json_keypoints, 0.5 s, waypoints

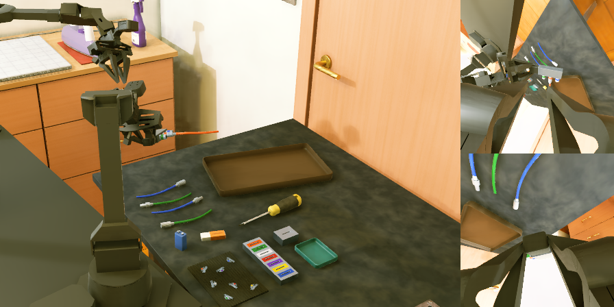R 379 -103 954, 55 18 -82, -58 78 -22, 27. L 401 60 1076, -10 -72 -69, 89 25 -38, 27. Camera -416 -1369 1751, 57 66 -49, 76 -65 2
{"right": {"points": [313.4, -124.4, 1051.7, 392.7, -121.3, 958.7, 365.2, -84.5, 948.4]}, "left": {"points": [413.1, 145.8, 1158.8, 422.0, 65.6, 1067.0, 380.5, 54.2, 1084.7]}}

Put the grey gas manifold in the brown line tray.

{"right": {"points": [475.7, -269.2, 998.8, 542.4, -220.8, 909.7, 512.4, -199.3, 906.6]}, "left": {"points": [413.0, 145.8, 1159.2, 421.8, 65.6, 1067.3, 380.3, 54.3, 1085.0]}}
